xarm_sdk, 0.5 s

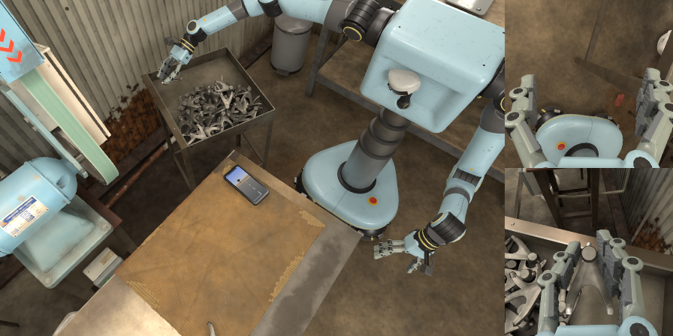R 417 -823 83, 84 -8 -54, -10 -100 0, 20. L 490 246 1, 38 -18 -91, 26 -92 29, 104. Camera 1019 20 1067, -43 -28 -86, -60 80 4
right.set_servo_cartesian([416.5, -822.9, 83.4, 180.0, -57.4, -5.5])
right.set_gripper_position(161)
left.set_servo_cartesian([489.6, 246.5, 1.3, 162.1, -17.4, 21.3])
left.set_gripper_position(850)

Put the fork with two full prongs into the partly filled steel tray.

right.set_servo_cartesian([328.0, -865.2, 38.1, 180.2, -55.8, -14.6])
right.set_gripper_position(0)
left.set_servo_cartesian([489.7, 246.7, 1.1, 162.1, -17.4, 21.3])
